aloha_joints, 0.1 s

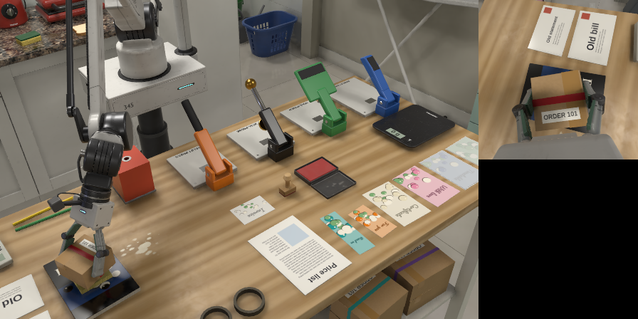R joints 30 54 132 -21 65 -138, 749 -509 65, 21 -49 -85, -92 -39 0, 91. Torso joints 374. Base. Camera 1580 -599 882, -68 43 -59, 56 82 -5
[0.525, 0.946, 2.299, -0.364, 1.130, -2.417, 0.72, 0.374, 0.000, 0.000, 0.000]

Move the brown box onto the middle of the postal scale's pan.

[0.499, 0.857, 2.252, -0.367, 1.132, -2.408, 0.71, 0.374, 0.000, 0.000, 0.000]
